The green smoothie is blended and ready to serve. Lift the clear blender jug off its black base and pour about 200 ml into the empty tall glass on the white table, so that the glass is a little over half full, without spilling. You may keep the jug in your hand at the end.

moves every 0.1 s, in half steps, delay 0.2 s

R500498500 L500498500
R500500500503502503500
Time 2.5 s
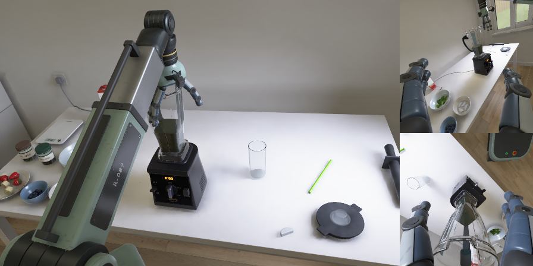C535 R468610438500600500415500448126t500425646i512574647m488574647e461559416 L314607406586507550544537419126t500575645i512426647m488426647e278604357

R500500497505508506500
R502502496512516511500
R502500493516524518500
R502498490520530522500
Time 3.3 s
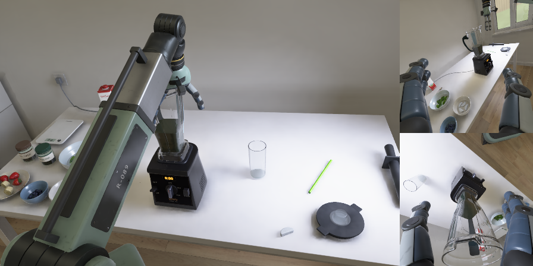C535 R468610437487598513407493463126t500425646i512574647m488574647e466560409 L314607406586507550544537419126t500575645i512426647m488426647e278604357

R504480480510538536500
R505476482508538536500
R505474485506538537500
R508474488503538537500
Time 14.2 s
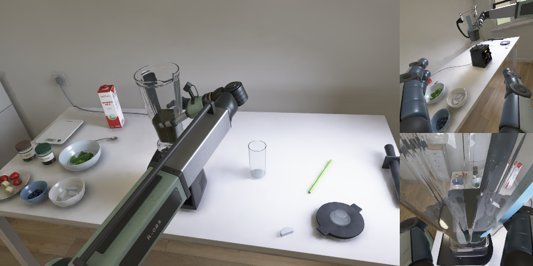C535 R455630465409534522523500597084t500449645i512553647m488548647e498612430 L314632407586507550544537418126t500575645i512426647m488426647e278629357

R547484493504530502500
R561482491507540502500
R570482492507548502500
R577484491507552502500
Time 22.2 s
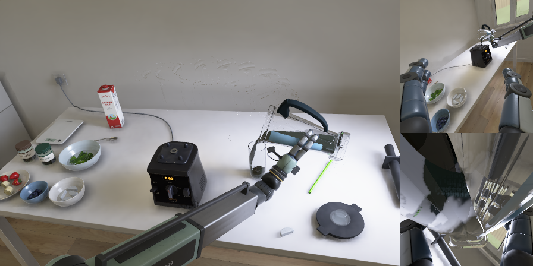C535 R572665465572445543492432427084t500448645i512551646m488547646e513688421 L314632407586507550544537418126t500575645i512426647m488426647e278629357

hold
hold
hold
hold
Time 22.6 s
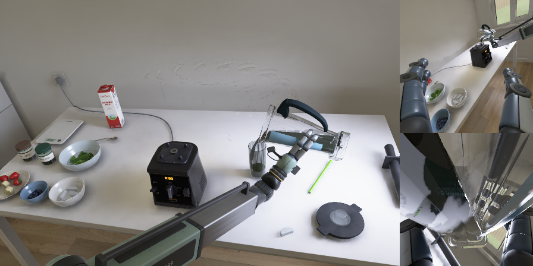C535 R572665465572445543492432427084t500448645i512551646m488547646e513688421 L314632407586507550544537418126t500575645i512426647m488426647e278629357

hold
hold
hold
hold
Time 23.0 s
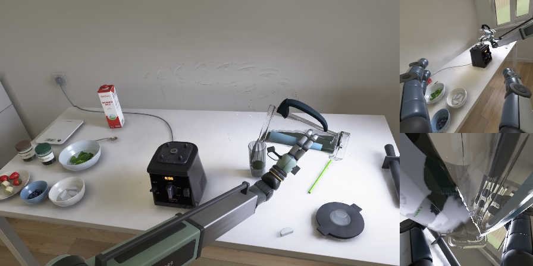C535 R572665465572445543492432427084t500448645i512551646m488547646e513688421 L314632407586507550544537418126t500575645i512426647m488426647e278629357

hold
hold
hold
hold
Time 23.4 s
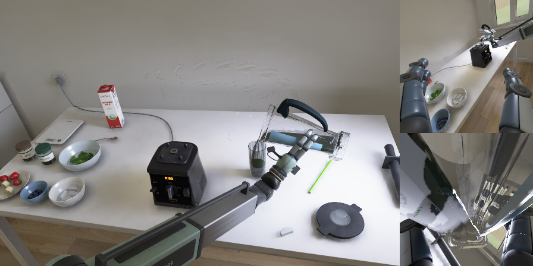C535 R572665465572445543492432427084t500448645i512551646m488547646e513688421 L314632407586507550544537418126t500575645i512426647m488426647e278629357

hold
hold
hold
hold
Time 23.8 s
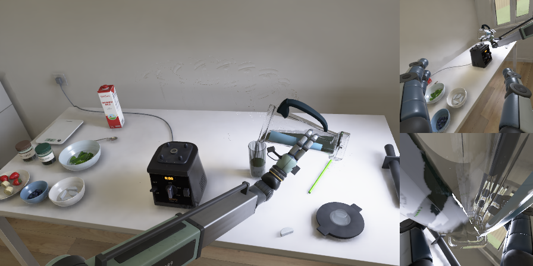C535 R572665465572445543492432427084t500448645i512551646m488547646e513688421 L314632407586507550544537418126t500575645i512426647m488426647e278629357

hold
hold
hold
hold
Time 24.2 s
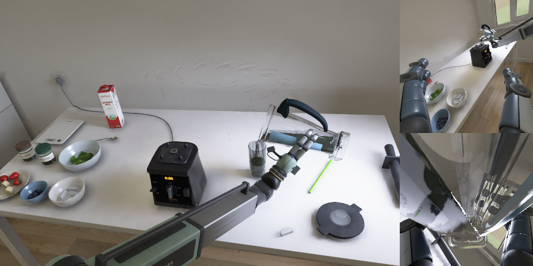C535 R572665465572445543492432427084t500448645i512551646m488547646e513688421 L314632407586507550544537418126t500575645i512426647m488426647e278629357

hold
hold
hold
hold
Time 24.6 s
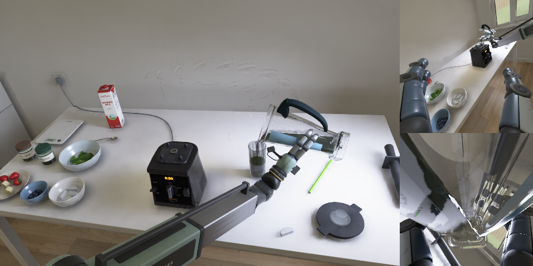C535 R572665465572445543492432427084t500448645i512551646m488547646e513688421 L314632407586507550544537418126t500575645i512426647m488426647e278629357

hold
hold
hold
hold
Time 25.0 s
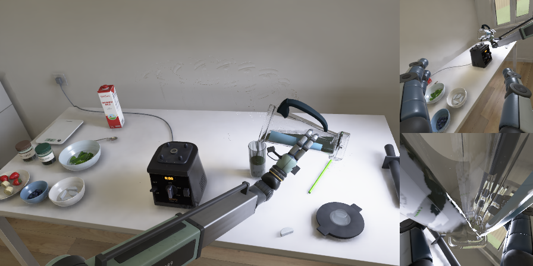C535 R572665465572445543492432427084t500448645i512551646m488547646e513688421 L314632407586507550544537418126t500575645i512426647m488426647e278629357

hold
hold
hold
hold
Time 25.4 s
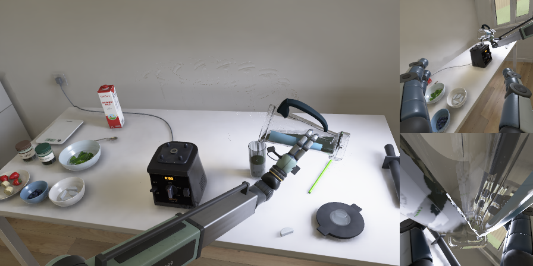C535 R572665465572445543492432427084t500448645i512551646m488547646e513688421 L314632407586507550544537418126t500575645i512426647m488426647e278629357

hold
hold
hold
hold
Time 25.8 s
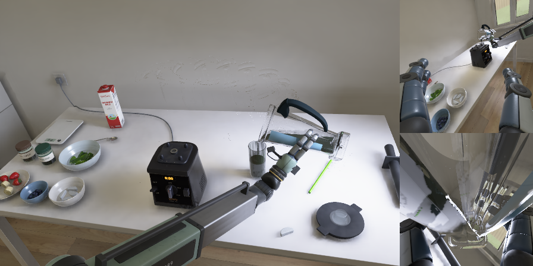C535 R572665465572445543492432427084t500448645i512551646m488547646e513688421 L314632407586507550544537418126t500575645i512426647m488426647e278629357

hold
hold
hold
hold
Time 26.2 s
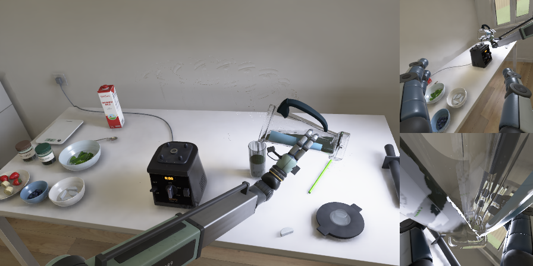C535 R572665465572445543492432427084t500448645i512551646m488547646e513688421 L314632407586507550544537418126t500575645i512426647m488426647e278629357

hold
hold
hold
hold
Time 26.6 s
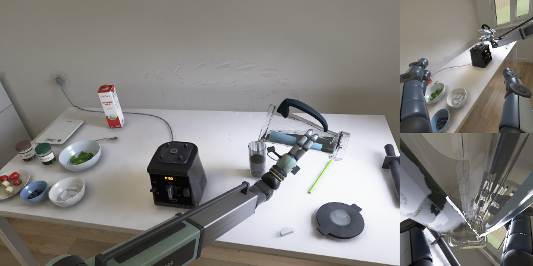C535 R572665465572445543492432427084t500448645i512551646m488547646e513688421 L314632407586507550544537418126t500575645i512426647m488426647e278629357

R499494499
R501504499502500509500
R503516497506500519500
R503526497510500529500
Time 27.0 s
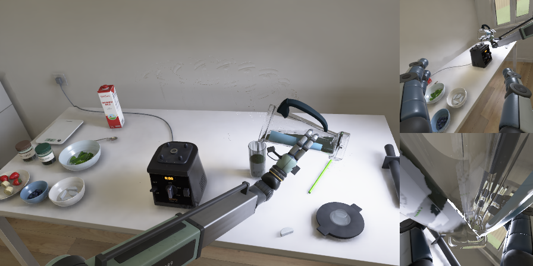C535 R572665465572445543492432427084t500448645i512551646m488547646e513688421 L314632406586507550544537418126t500575645i512426647m488426647e278629357

R499530499512500535500
R497526500511500533500
R493520501511500530500
R494514500508500525500
